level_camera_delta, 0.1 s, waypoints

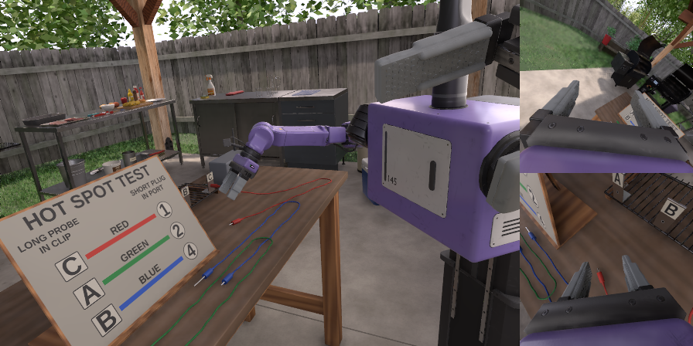R -140 413 1063, -59 75 -30, -46 0 89, 57. L 97 43 194, -96 21 -16, -23 -37 90, 94. Base. Camera 515, -3 32 95, 100 9 0

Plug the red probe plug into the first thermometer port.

R510510470500484501500 L500500500 B500500500
